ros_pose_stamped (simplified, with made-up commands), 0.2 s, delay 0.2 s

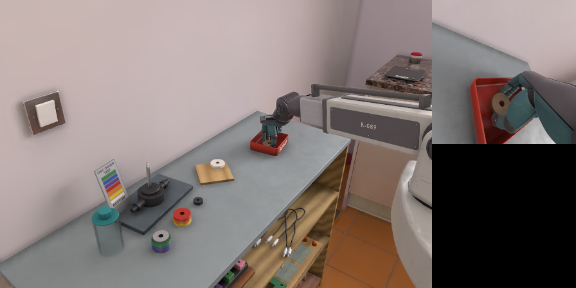R 504 -486 879, -1 0 -100, 53 -85 0, 44, tips 16 18 122, 24 77 123, 7 77 123, -8 29 65, -17 31 57. Base. Camera 328 713 1535, 27 -83 -48, -95 -31 -1
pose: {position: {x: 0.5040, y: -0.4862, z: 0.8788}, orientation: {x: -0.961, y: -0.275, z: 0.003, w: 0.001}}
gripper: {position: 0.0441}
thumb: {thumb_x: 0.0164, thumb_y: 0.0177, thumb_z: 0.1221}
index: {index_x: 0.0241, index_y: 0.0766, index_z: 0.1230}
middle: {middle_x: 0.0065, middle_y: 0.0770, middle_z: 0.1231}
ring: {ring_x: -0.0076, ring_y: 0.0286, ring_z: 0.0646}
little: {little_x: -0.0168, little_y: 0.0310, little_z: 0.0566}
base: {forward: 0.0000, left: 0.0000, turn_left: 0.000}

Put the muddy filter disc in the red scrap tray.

pose: {position: {x: 0.5040, y: -0.4861, z: 0.8779}, orientation: {x: -0.961, y: -0.275, z: 0.003, w: 0.001}}
gripper: {position: 0.0483}
thumb: {thumb_x: 0.0164, thumb_y: 0.0150, thumb_z: 0.1220}
index: {index_x: 0.0241, index_y: 0.0795, index_z: 0.1230}
middle: {middle_x: 0.0065, middle_y: 0.0798, middle_z: 0.1230}
ring: {ring_x: -0.0081, ring_y: 0.0291, ring_z: 0.0646}
little: {little_x: -0.0173, little_y: 0.0310, little_z: 0.0570}
base: {forward: 0.0001, left: 0.0001, turn_left: 0.000}
